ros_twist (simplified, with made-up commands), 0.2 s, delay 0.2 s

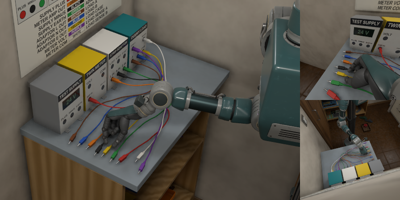R 498 -151 16, 16 53 -83, 95 -32 -2, 5, tips 15 32 125, 16 61 126, 7 44 75, -10 40 66, -22 39 60. Base. Camera 216 921 1104, 12 -76 -63, -98 -20 6

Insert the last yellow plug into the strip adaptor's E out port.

twist: {linear: {x: 0.014, y: 0.043, z: -0.005}, angular: {x: 0.00, y: 0.00, z: 0.00}}
gripper: {position: 0.005}
thumb: {thumb_x: 0.000, thumb_y: 0.000, thumb_z: 0.000}
index: {index_x: 0.000, index_y: 0.000, index_z: 0.000}
middle: {middle_x: 0.000, middle_y: 0.000, middle_z: 0.000}
ring: {ring_x: 0.000, ring_y: 0.000, ring_z: 0.000}
little: {little_x: 0.000, little_y: 0.000, little_z: 0.000}
cmd_vel: {linear: {x: 0.000, y: 0.000}, angular: {z: 0.00}}
